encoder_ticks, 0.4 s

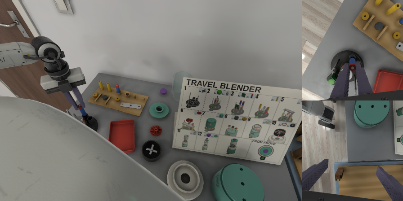R joints 52 67 -45 122 -97 105 -52, 371 -319 963, 0 0 -100, 98 18 0, 128. L joints 95 107 -109 114 -97 78 69, 268 522 878, 0 0 -100, 88 -48 0, 16. Torso joints 392. Base. Head 36 49. Camera 133 46 1358, 53 39 -75, 59 -81 0
2645,2814,1532,3436,946,3244,1456,128,3127,3271,807,3347,944,2930,2831,16,392,0,0,2048,2459,2606

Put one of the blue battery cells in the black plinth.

2645,2814,1532,3436,946,3244,1456,128,3113,3260,784,3337,935,2893,2835,0,392,0,0,2048,2459,2605
